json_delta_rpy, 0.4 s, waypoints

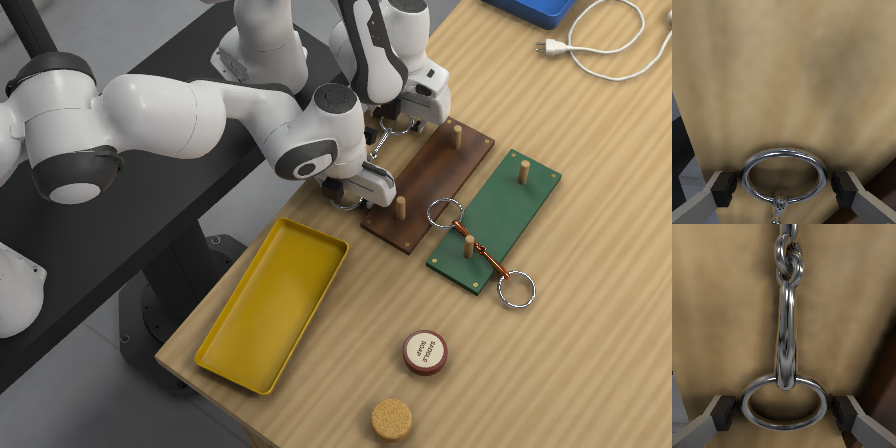R 404 220 14, 1 0 -100, 97 23 1, 80. L 364 412 15, 5 -17 -98, 96 30 0, 80. Camera 1076 -377 1418, -39 33 -86, 73 68 -7

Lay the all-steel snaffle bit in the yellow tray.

{"right": {"position": {"x": -0.3, "y": 0.4, "z": -0.7}, "rotation": {"roll": 0.0, "pitch": 0.1, "yaw": 0.0}, "grip": 0.37}, "left": {"position": {"x": -0.3, "y": 0.4, "z": -1.2}, "rotation": {"roll": 0.0, "pitch": -0.2, "yaw": -0.3}, "grip": 0.74}}
